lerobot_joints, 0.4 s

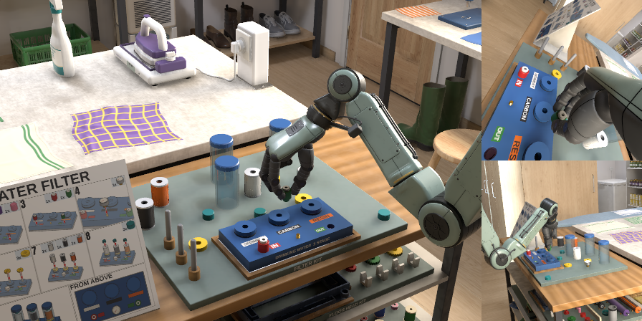R joints -12 14 116 33 -106 -44, 509 215 119, 1 1 -100, 30 95 1, 13, tips 20 41 148, 31 73 150, 7 73 149, -13 52 67. Torso joints 689. Base. Camera -564 955 927, 75 -44 -49, -50 -87 0
{"j1.pos": -12.5, "j2.pos": 13.6, "j3.pos": 116.4, "j4.pos": 33.2, "j5.pos": -105.9, "j6.pos": -43.7, "grip.pos": 11, "thumb_x.pos": 19.8, "thumb_y.pos": 40.9, "thumb_z.pos": 147.7, "index_x.pos": 31.1, "index_y.pos": 72.9, "index_z.pos": 149.6, "middle_x.pos": 7.1, "middle_y.pos": 73.0, "middle_z.pos": 149.0, "ring_x.pos": -13.4, "ring_y.pos": 52.1, "ring_z.pos": 67.4, "t1.pos": 689.0, "forward.pos": 0.0, "left.pos": 0.0, "turn_left.pos": 0.0}

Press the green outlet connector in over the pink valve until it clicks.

{"j1.pos": -7.4, "j2.pos": 2.4, "j3.pos": 129.6, "j4.pos": 33.4, "j5.pos": -108.7, "j6.pos": -43.2, "grip.pos": 0, "thumb_x.pos": 22.7, "thumb_y.pos": 69.1, "thumb_z.pos": 136.5, "index_x.pos": 28.3, "index_y.pos": 58.4, "index_z.pos": 144.4, "middle_x.pos": 6.9, "middle_y.pos": 59.9, "middle_z.pos": 143.4, "ring_x.pos": -13.3, "ring_y.pos": 52.0, "ring_z.pos": 67.7, "t1.pos": 689.0, "forward.pos": 0.0, "left.pos": 0.0, "turn_left.pos": 0.0}
